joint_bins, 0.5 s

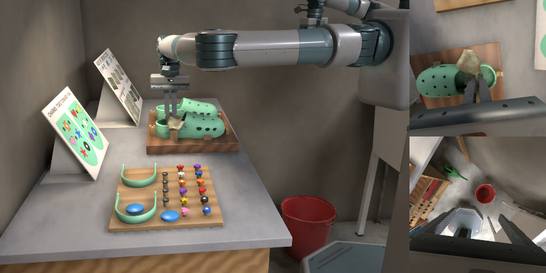R joints 99 33 -78 116 -76 102 -96, 507 -124 248, 0 0 -100, 0 -100 0, 128. L joints 94 77 -99 95 -90 85 -14, 528 584 84, 0 0 -100, 51 86 0, 8. Torso joints 653. Base. Camera -581 1276 501, 75 -57 -34, -60 -80 0

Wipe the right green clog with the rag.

128 128 128 128 128 128 128 255 126 130 130 126 128 129 124 9 128 128 128 128
